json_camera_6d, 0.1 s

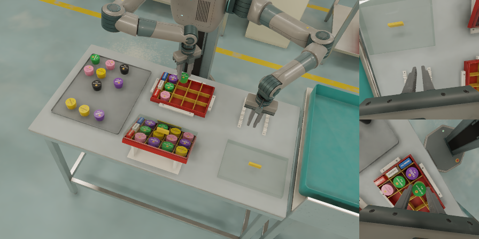R 23 -224 1624, -9 57 82, 86 -36 35, 46. L 330 18 1465, -9 57 81, -95 -30 11, 17. Base. Camera 1277, 8 -57 -81
{"right": {"position": [0.023, -0.224, 1.624], "rotation": [-0.495, -0.736, 0.462, 0.865, -0.364, 0.347], "gripper": 0.046}, "left": {"position": [0.330, 0.018, 1.465], "rotation": [-0.309, 0.761, -0.570, -0.947, -0.301, 0.111], "gripper": 0.017}, "base": [0.000, 0.000, 0.000]}

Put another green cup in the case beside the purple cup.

{"right": {"position": [0.028, -0.220, 1.634], "rotation": [-0.481, -0.737, 0.474, 0.873, -0.351, 0.339], "gripper": 0.044}, "left": {"position": [0.330, 0.017, 1.464], "rotation": [-0.309, 0.761, -0.571, -0.947, -0.301, 0.112], "gripper": 0.017}, "base": [0.000, 0.000, 0.000]}
